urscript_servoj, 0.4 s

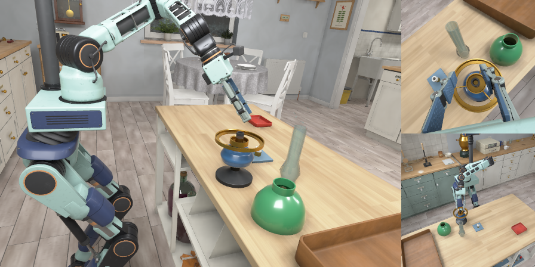R joints -38 61 -93 126 102 60 108, 505 -258 231, 54 -29 -78, -48 -88 -1, 55. Torso joints 312. Base. Camera 116 -972 475, 31 87 -38, 95 -30 9
servoj([-0.6550, 1.0722, -1.6302, 2.2046, 1.7834, 1.0390, 1.8793])
rq_move(153)
set_torso([0.312])
set_base([0.000, 0.000, 0.0000])

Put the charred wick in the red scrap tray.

servoj([-0.7023, 1.0673, -1.6339, 2.3542, 1.8539, 1.0414, 1.7591])
